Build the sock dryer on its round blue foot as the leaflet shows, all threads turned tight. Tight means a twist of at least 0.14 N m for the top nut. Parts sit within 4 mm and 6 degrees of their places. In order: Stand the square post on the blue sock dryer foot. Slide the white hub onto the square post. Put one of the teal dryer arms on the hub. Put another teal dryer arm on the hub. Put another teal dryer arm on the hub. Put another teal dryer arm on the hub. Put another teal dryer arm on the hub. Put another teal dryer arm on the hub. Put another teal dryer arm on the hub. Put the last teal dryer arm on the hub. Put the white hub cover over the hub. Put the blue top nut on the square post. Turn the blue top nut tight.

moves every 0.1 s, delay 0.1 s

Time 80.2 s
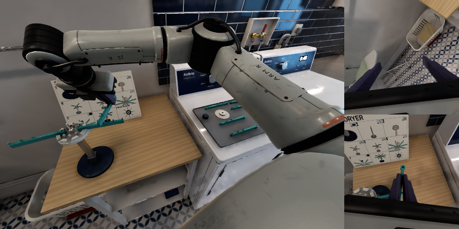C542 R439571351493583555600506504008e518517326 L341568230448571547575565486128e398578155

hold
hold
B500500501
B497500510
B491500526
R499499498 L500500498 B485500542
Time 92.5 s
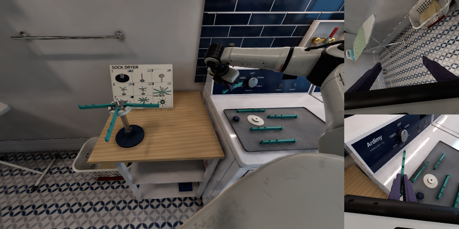C542 R572582398556572541559500419008e593526324 L341568230448571547575565486128e398577154

R435489491500484501500e474488511
R435490489499485501500e472486510
R435491487499484500500
R436492485500484500500
R436492483500484501500
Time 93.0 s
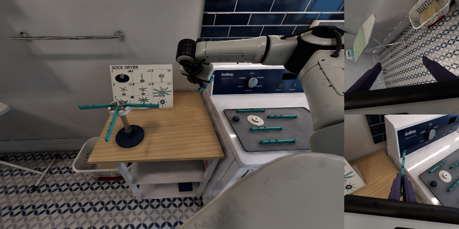C542 R535576392541572555580500440008e578520331 L341568230448571547575565486128e398578155

R437493481500484501500e467489505
R437494479500484500500
R437494477500484500500
R438495476499484500500
R439496474499484501500
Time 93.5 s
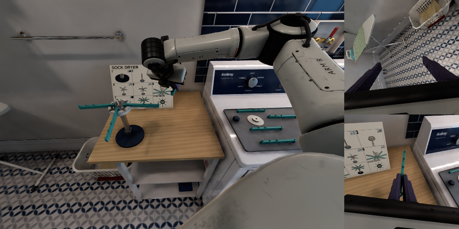C542 R500572381523572566595500467008e559515333 L341568230448571547575565486128e398577155

R439497472500484501500
R442498471500484501500e465493495
R448499472500485500500e469494494
R462498479500489500500
R477499488500493501500
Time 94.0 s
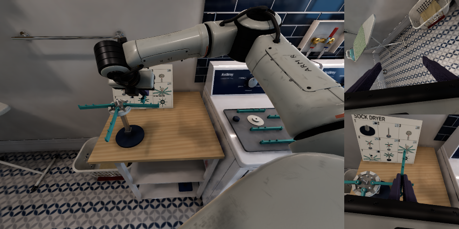C542 R465571364501573569600499499008e537513331 L341568230448571547575565486128e398578155

R489500494
R496501497
R499500499500499500500
hold
hold
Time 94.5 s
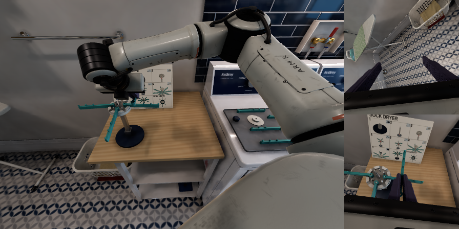C542 R461571362497573569600500504008e536513331 L341568230448571547575565486128e398578155

hold
R492500508 Le504498499
R483500516501500500500
R474501524502500500500
R467501531503500500500
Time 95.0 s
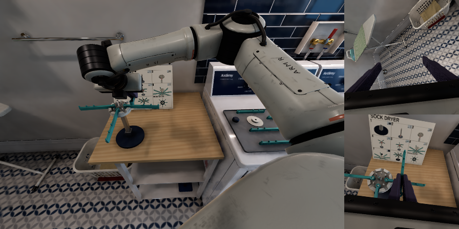C542 R457572365497572569600500504008e532514331 L341570230447571547575565486128e399579154

R463499534504499501500
R464500532504499501500
R473508525
R483514516502499501500
R492516508
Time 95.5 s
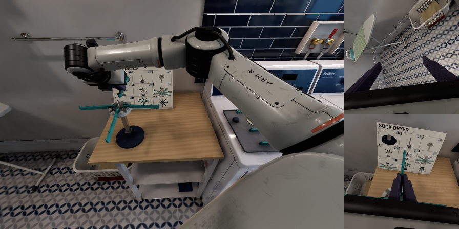C542 R440574382498570572600499503008e516521326 L341570230448571547575565486128e399578154

R497514502
R499510500
R500506499
R500503500
hold
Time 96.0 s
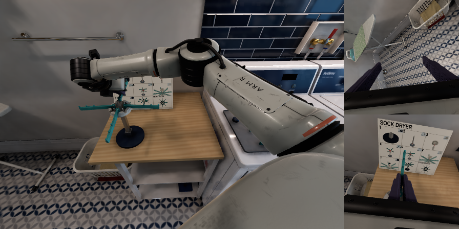C542 R438581384497569573600500504008e514525325 L341570230448571547575565486128e399578154

R500500500
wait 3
R500501500
R500503499
R500505500
R500506500
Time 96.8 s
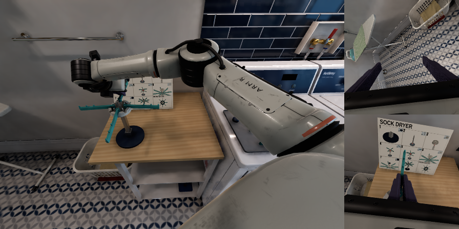C542 R438581384497569573600500504008e514525325 L341570230448571547575565486128e399579154

R500507500
R500505500
hold
hold
R500503500500500500510
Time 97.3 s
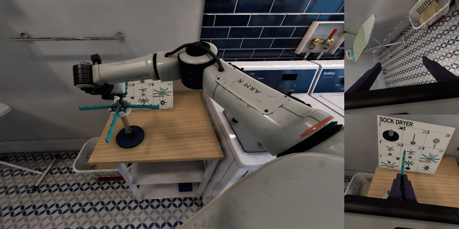C542 R438584384497569573600500504008e513527325 L341570230448571547575565486128e399579154

R500506501500500500508
R500505501
hold
hold
hold
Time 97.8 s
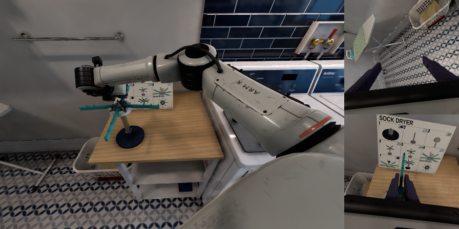C542 R438586384497569573600500504016e513528326 L341570230448571547575565486128e399579154

hold
hold
hold
hold
R500494500
